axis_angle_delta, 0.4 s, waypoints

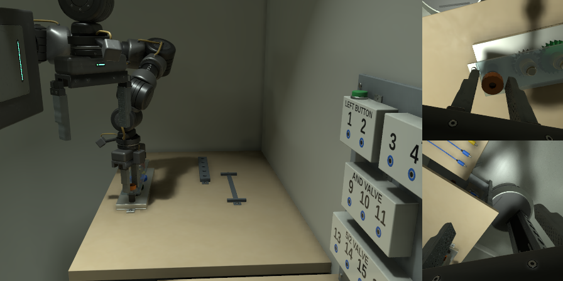R 419 -223 356, 0 0 -100, -59 -80 0, 110. L 355 211 69, 0 0 -100, 33 94 0, 37. Base. Camera 654 -881 517, -5 96 -27, 100 6 0

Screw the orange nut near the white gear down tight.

right position: 0.0 0.0 0.0
left position: 0.0 0.0 0.1; rotation: 0.03 0.06 -1.00 0.3; gripper: 0.0
base: 0.0 0.0 0.1
